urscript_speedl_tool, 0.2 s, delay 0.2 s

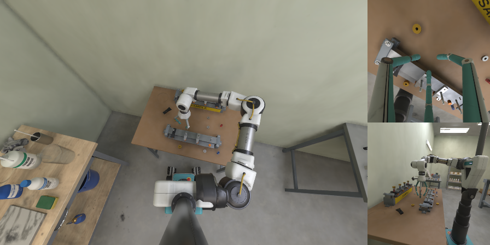R 2 955 424, 1 100 -1, 100 -1 -8, 53, tips 0 -33 199, 28 16 199, -28 17 199. Base. Camera 1030, 0 91 41, 100 0 0

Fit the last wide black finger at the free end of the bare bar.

speedl(in_tool([0.155, -0.159, 0.042, -0.03, -0.01, -0.32]), a=5)
rq_move(179)
set_thumb([0.000, 0.000, 0.000])
set_index([0.000, 0.000, 0.000])
set_middle([0.000, 0.000, 0.000])
set_base([0.000, 0.000, 0.00])
